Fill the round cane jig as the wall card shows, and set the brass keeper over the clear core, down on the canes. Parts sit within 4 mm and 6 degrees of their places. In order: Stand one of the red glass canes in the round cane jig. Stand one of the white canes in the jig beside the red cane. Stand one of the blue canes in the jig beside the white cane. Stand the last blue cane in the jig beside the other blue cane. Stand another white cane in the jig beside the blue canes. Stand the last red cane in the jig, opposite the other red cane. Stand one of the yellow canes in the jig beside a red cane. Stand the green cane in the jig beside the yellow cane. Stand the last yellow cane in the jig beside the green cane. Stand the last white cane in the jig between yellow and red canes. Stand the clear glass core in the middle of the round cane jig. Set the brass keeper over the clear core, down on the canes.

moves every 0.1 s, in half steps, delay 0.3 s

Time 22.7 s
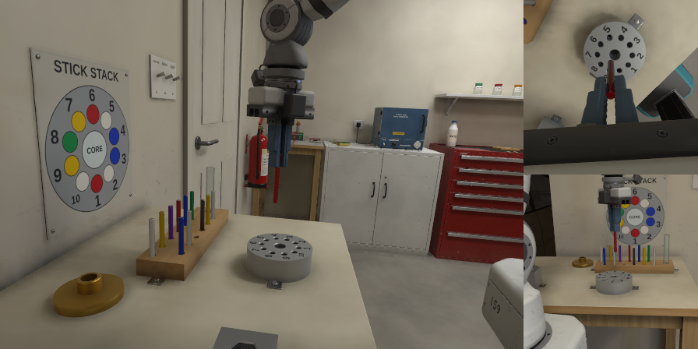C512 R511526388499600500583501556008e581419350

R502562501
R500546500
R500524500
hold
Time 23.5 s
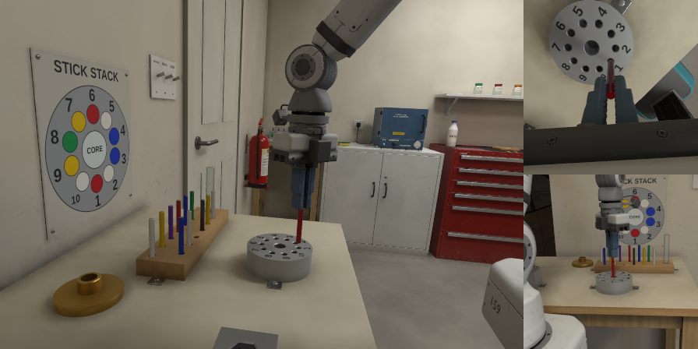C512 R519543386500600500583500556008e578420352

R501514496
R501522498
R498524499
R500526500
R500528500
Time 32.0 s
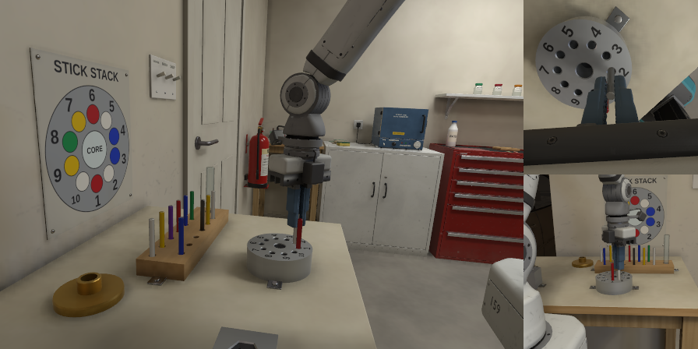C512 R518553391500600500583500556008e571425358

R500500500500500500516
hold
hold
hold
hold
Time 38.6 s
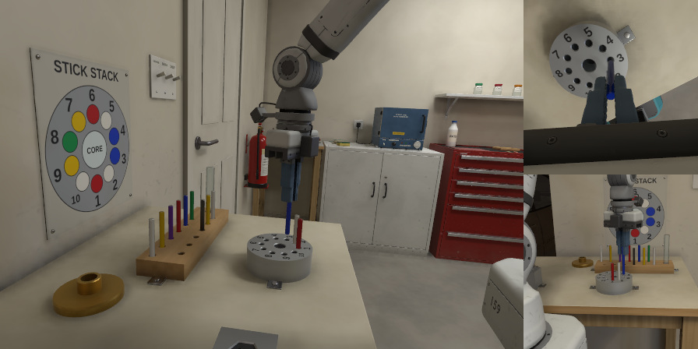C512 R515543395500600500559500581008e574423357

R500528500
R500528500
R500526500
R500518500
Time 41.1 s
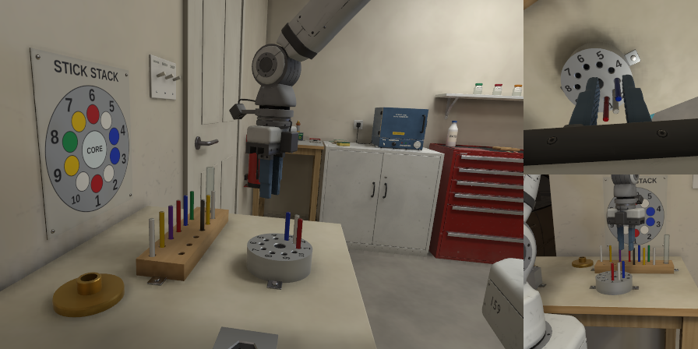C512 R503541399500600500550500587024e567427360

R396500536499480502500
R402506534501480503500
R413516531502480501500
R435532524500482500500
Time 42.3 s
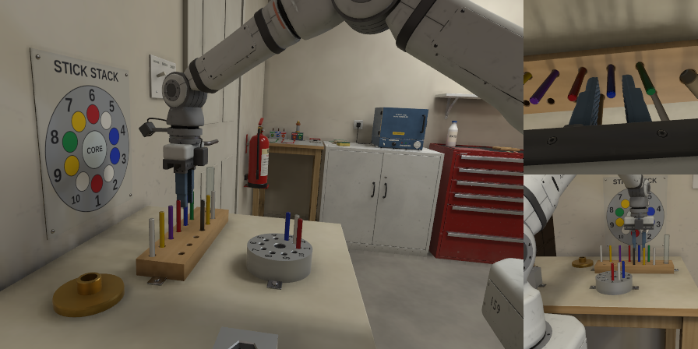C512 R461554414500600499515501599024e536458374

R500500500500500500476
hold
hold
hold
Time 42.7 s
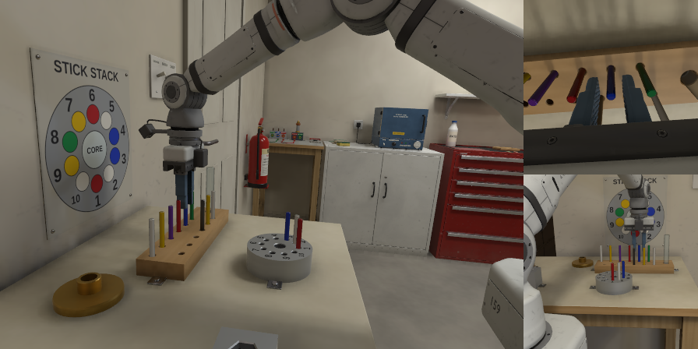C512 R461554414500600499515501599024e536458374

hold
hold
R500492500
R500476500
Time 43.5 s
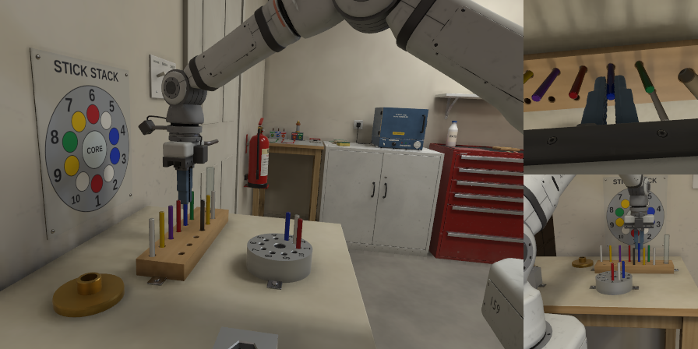C512 R461551414500600499515500599008e537457373

R517424493
R532440488
R549456481
R564472476
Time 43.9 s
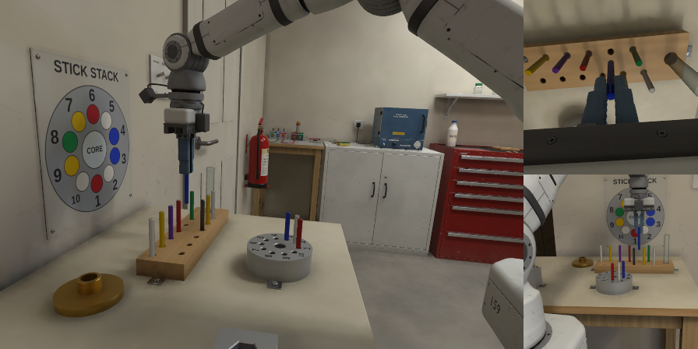C512 R462534414500600500514500599008e541452371

R576486471
R588496467
R597498464
R600500463
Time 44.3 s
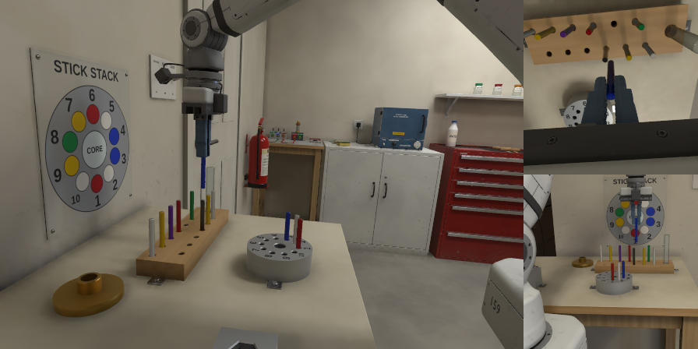C512 R473526410500600500514500599008e550441367

R597502464
R593506465
R579516468
R559530476
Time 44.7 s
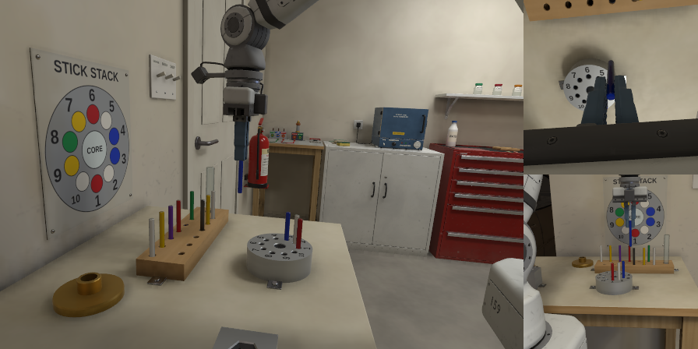C512 R493525402500600500515500599008e564428360

R536546487
R517560495
R504560499
R500548500
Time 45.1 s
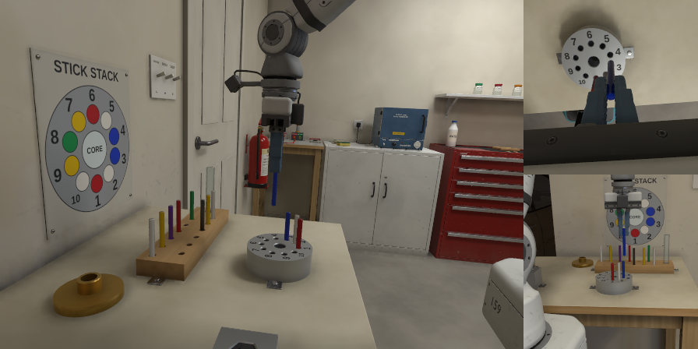C512 R508530396500600500515500599008e575422355

R500530500
hold
R500502500
hold
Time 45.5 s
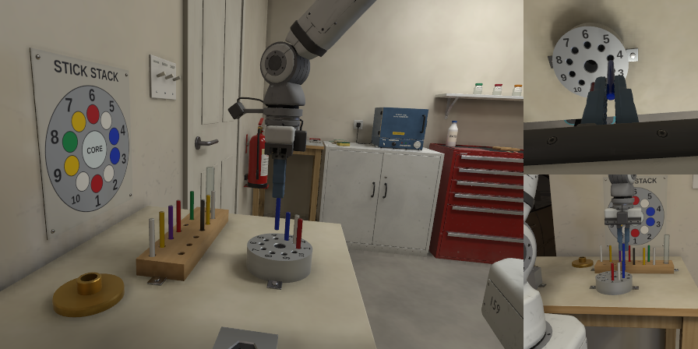C512 R510542395501600499515500599008e572424358

hold
R498508499
R498516499
R500522500
R501524498
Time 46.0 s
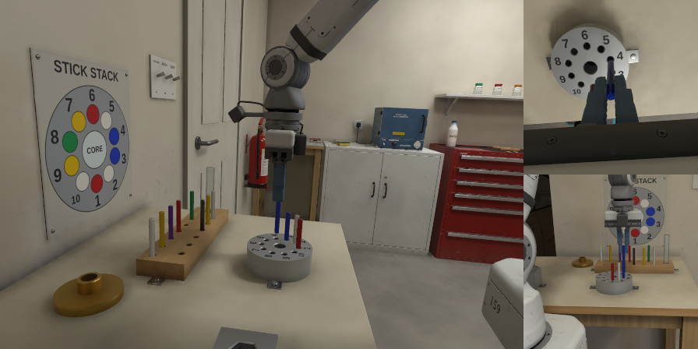C512 R510542396500600500515500599008e571424358

R500526500
R500528500
R500528500
R500524500
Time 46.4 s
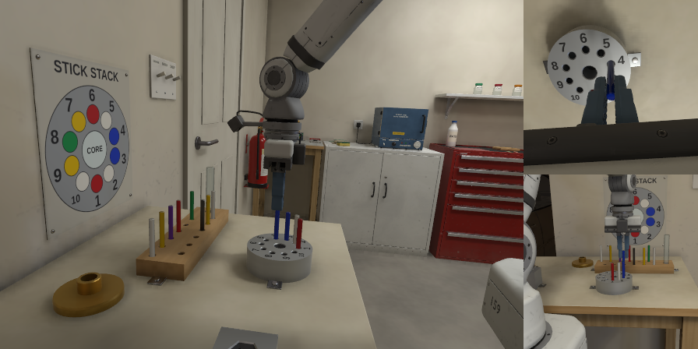C512 R509547395500600500515500599008e569426359

R500516500
R500510500
R500506500
R500502500
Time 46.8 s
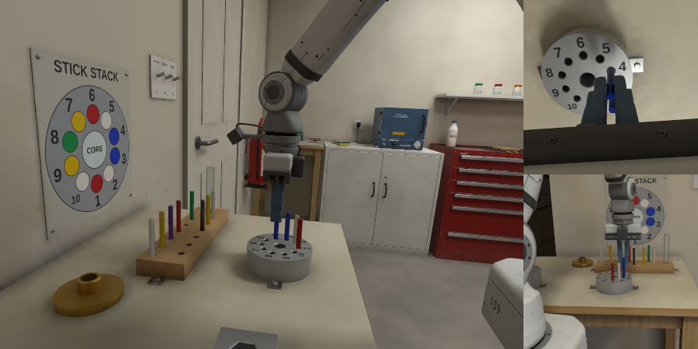C512 R509553395500600500515500599008e566428361

hold
hold
R500500500500500500516
hold
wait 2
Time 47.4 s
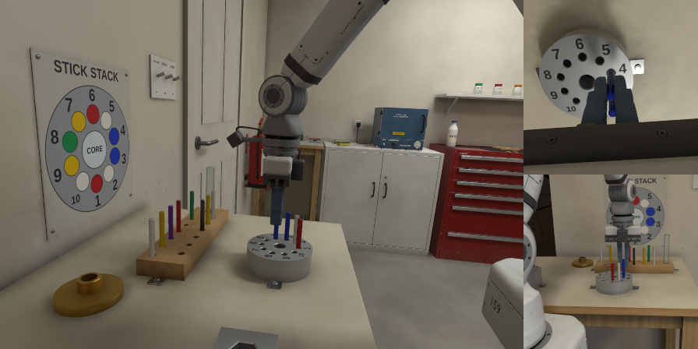C512 R509554395500600500515500599008e565428362

hold
hold
R500490500
R502472501
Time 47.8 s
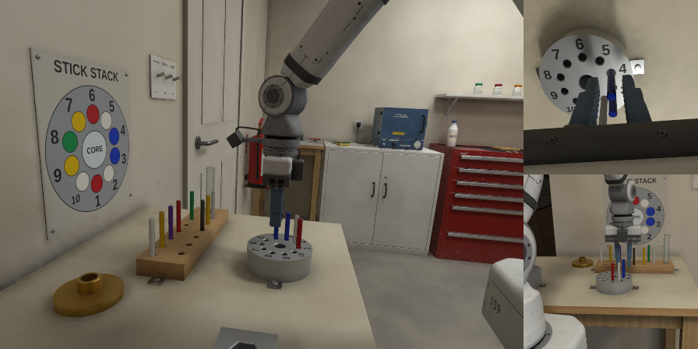C512 R509554395500600500515500599024e565428362

R499454504500496500500
R491444507500490500500
R472448524500486500500
R448464546500482500500
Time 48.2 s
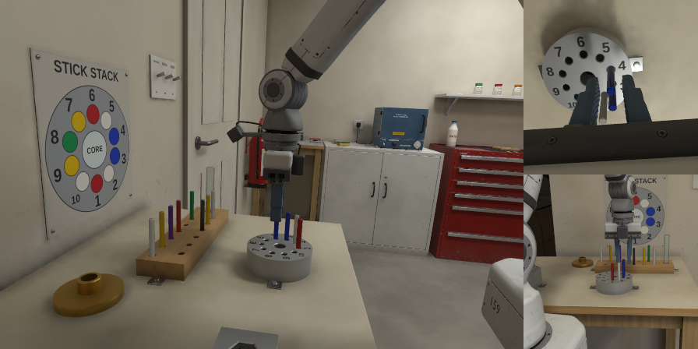C512 R510550395500600500514500599024e566427361

R430480562500480500500
R418492571500478500500
R415496574500476500500
R414500576500476500500
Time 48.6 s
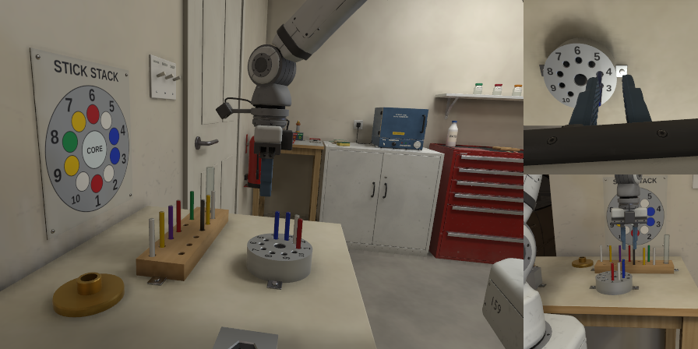C512 R502541402500600500503500600024e567427361

R420506572502478501500
R427516564502478501500
R446532547501478503500
R470550526499480502500
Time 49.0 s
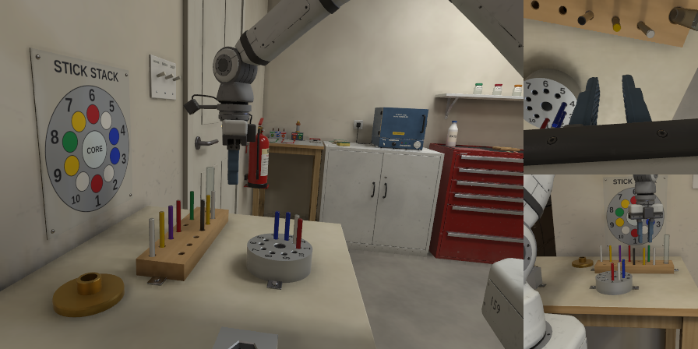C512 R484540418501600499486501599024e555438371

R489554509499482502500
R497546501502486501500
R500532500502492501500
hold
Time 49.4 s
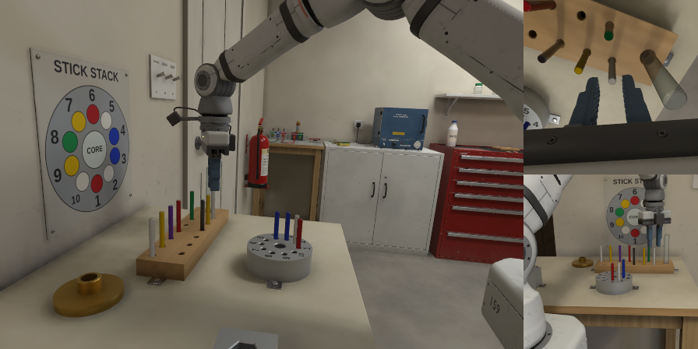C512 R474548427500600499471501596024e545451378

R502502501
hold
hold
R500500500500500500476
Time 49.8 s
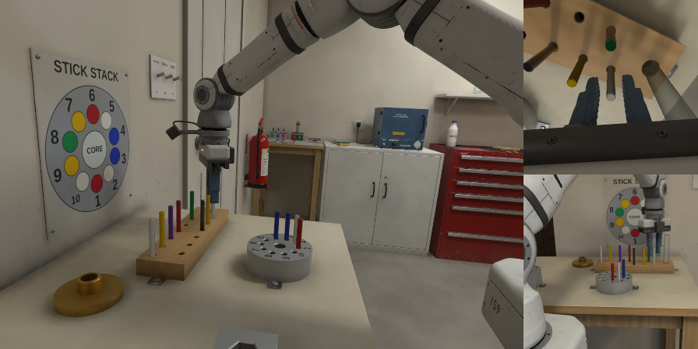C512 R474554427500600500466500594024e543454379

hold
hold
hold
hold
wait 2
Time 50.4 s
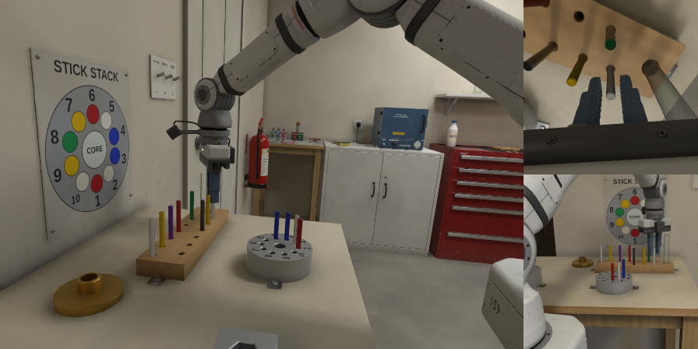C512 R474554427500600500466500594014e543454379

hold
R500490500
R500474500
R500450500
R501426498
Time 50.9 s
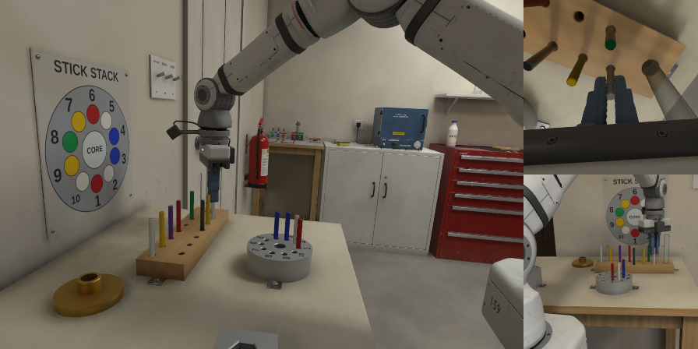C512 R474554427500600500466500594008e543454379

R503412497
R507414492
R516426484
R527442471
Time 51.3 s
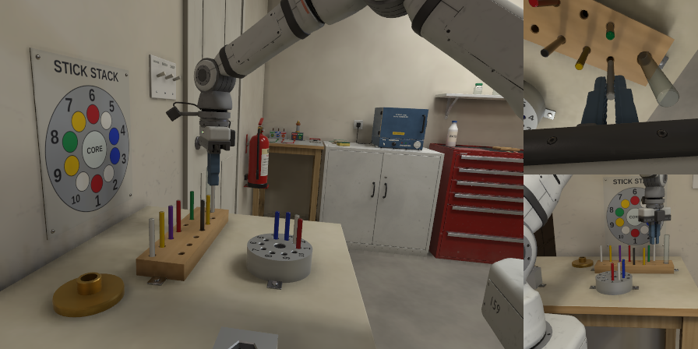C512 R474542427500600500466500594008e546450378

R541460455
R555476441
R565488429
R571494423
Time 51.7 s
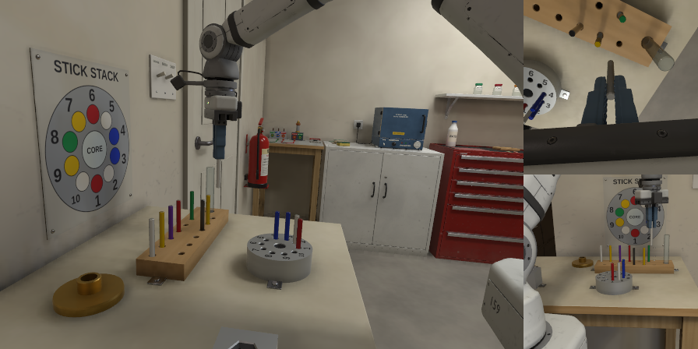C512 R479527422500600500466500594008e551442373

R574498422
R572502421
R562512431
R548528447
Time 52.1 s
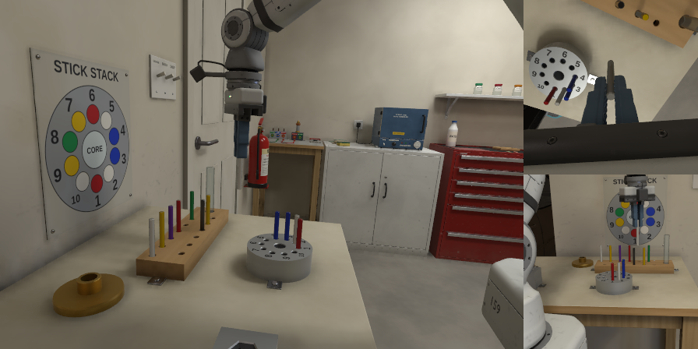C512 R492525407499600500466500594008e563430363

R530548468
R513564488
R503564499
R499552502
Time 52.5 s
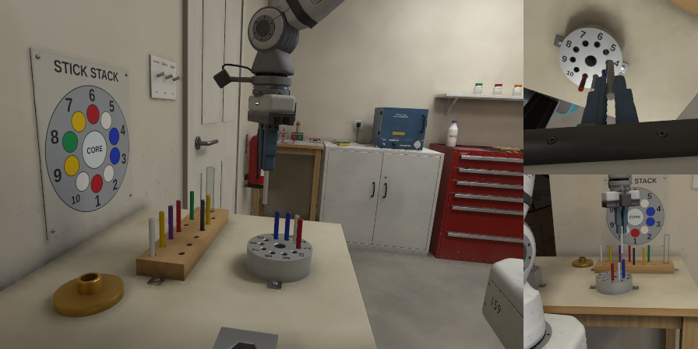C512 R504529394500600500466500594008e573422355

R500532500
R500514500
hold
hold
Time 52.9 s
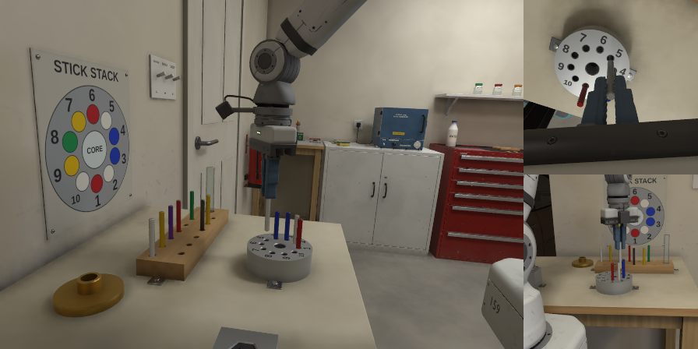C512 R505541393500600500466500594008e569425357

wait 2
R500506500
R501516498
R501522498
R500524500
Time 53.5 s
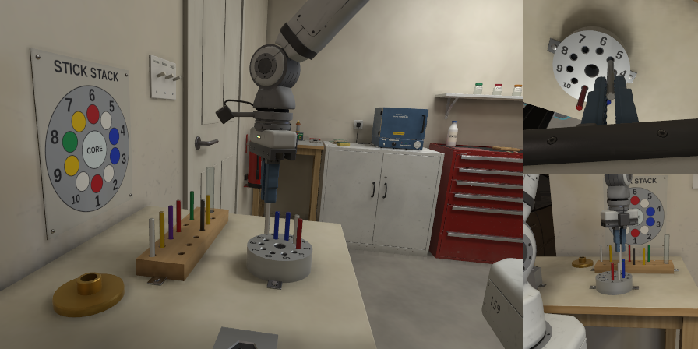C512 R505542393500600500466500594008e568425357

R500526500
R500530500
R500528500
R500524500
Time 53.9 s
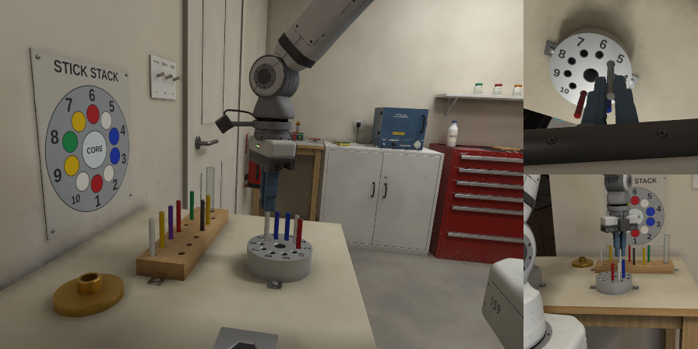C512 R505547393500600500466500594008e566427358

R500518500
R500510500
hold
hold
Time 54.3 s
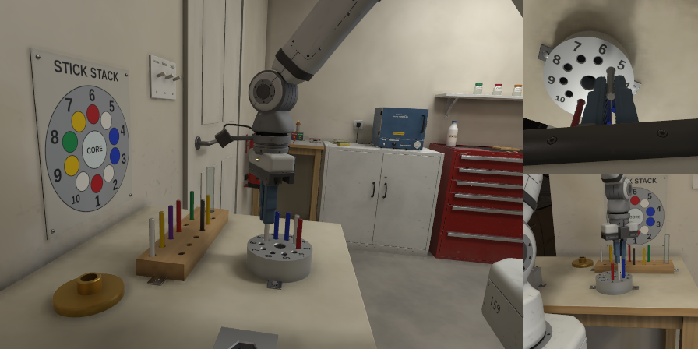C512 R505553393500600500466500594008e563429360

hold
R500500500500500500516
hold
hold
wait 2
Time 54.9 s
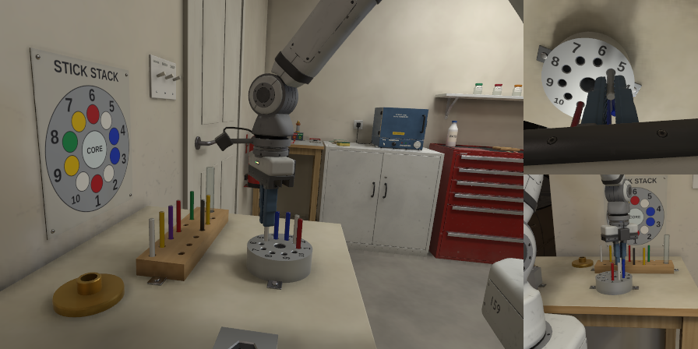C512 R505554393500600500466500594008e562429360

hold
R502490501
R502474501
R496456501500498500500
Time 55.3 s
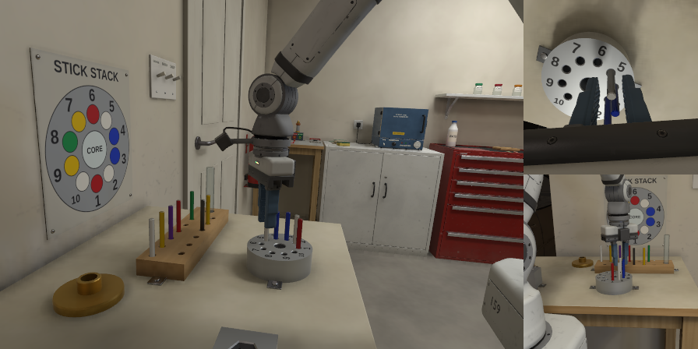C512 R505554393500600500466500594024e562429360

R487444502500494500500
R465448509500490500500
R437462516500488500500
R412480522500486500500
